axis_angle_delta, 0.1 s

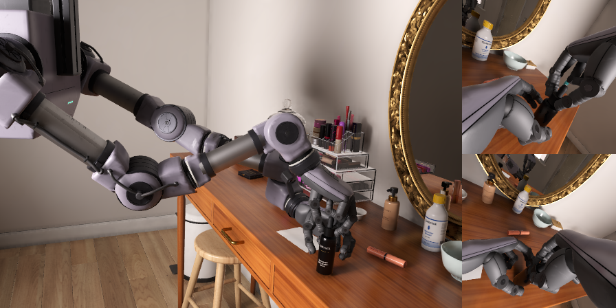R 681 -178 103, 0 0 -100, 98 -18 0, 15, tips 15 32 124, 22 60 125, 5 62 125, -12 41 57, -27 39 52. L 682 -175 50, -15 -90 -41, -99 16 0, 47, tips 15 -16 125, 23 -78 126, 5 -78 125, -11 -40 66, -27 -37 59. Base. Camera 444 -980 447, 3 97 -24, 100 -3 4

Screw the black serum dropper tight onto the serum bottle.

right position: 0.0 0.1 -0.1; rotation: -0.37 -0.92 0.15 0.1; gripper: 0.0; thumb: 0.2 2.3 -0.8; index: -0.1 -1.1 -0.4; middle: 0.0 -1.3 -0.6; ring: 0.0 0.2 -0.1; little: 0.0 0.0 0.0
left position: 0.0 0.0 0.0; gripper: 4.7; thumb: 0.0 0.0 0.0; index: 0.0 0.0 0.0; middle: 0.0 0.0 0.0; ring: 0.0 0.0 0.0; little: 0.0 0.0 0.0
base: 0.0 0.0 0.0
